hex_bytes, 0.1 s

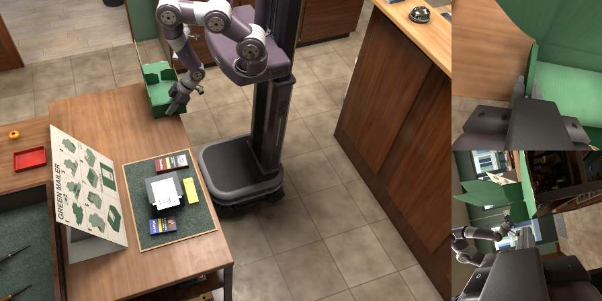R -236 1245 1574, -13 10 -99, 2 100 10, 0. L -237 1237 1211, -56 81 -17, -30 0 96, 13. Base. Camera 1270, 0 78 63, 100 0 0

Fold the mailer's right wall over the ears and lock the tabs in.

80B85D813800800800FFF800800800800800800FFF800800800
